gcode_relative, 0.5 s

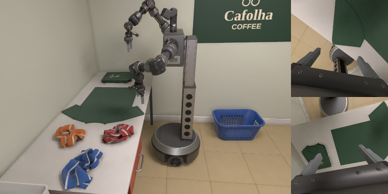R 457 5 1250, 0 0 -100, 0 100 0, 110. L 314 441 947, -2 -11 -99, 46 -88 9, 110. Base. Camera 66 1893 1723, 12 -88 -46, -99 -12 -4

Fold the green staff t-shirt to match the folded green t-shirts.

T2 G91 G1 X10.4 Y-3.1 Z-4.4 A4.6 B-0.8 C-21.9 S110.0
